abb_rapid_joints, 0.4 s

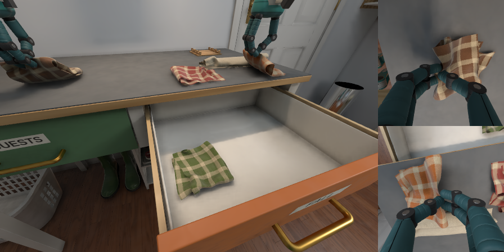R joints 103 77 -84 78 -80 80 120, 580 -386 244, 1 0 -100, 12 99 0, 0, tips 0 -3 141, 12 7 145, -12 7 144. L joints 107 52 -81 59 -84 85 27, 651 244 243, 1 0 -100, 100 -5 1, 0, tips 0 3 141, 12 -7 145, -12 -7 145. Torso joints 405. Base. Head -18 38. Camera 181 -27 323, 75 -24 -62, -31 -95 0
T_ROB_R: MoveAbsJ [103.5,76.8,-84.3,77.6,-79.8,79.9,119.9], vmax, fine, tool0;
T_ROB_R: g_MoveTo 0.0;
T_ROB_R: Set_thumb [0.0,-2.9,141.3];
T_ROB_R: Set_index [11.5,6.8,144.5];
T_ROB_R: Set_middle [-11.5,6.7,144.3];
T_ROB_L: MoveAbsJ [107.4,52.3,-80.9,58.6,-83.6,84.7,26.8], vmax, fine, tool0;
T_ROB_L: g_MoveTo 0.0;
T_ROB_L: Set_thumb [0.0,3.4,140.5];
T_ROB_L: Set_index [11.5,-7.4,144.5];
T_ROB_L: Set_middle [-11.5,-7.1,144.6];
Set_torso [405.4];
Set_base [0.0,0.0,0.0];
Set_head [-18.1,38.0];

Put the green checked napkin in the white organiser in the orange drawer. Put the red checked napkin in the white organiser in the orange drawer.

T_ROB_R: MoveAbsJ [105.6,79.1,-83.2,79.2,-79.2,83.0,120.0], vmax, fine, tool0;
T_ROB_R: Set_thumb [0.0,11.6,132.9];
T_ROB_R: Set_index [11.5,-7.3,137.4];
T_ROB_R: Set_middle [-11.5,-7.4,137.3];
T_ROB_L: MoveAbsJ [109.9,52.5,-80.2,57.6,-83.0,87.6,26.3], vmax, fine, tool0;
T_ROB_L: Set_thumb [0.0,-9.8,133.2];
T_ROB_L: Set_index [11.5,6.9,137.4];
T_ROB_L: Set_middle [-11.5,7.4,137.3];
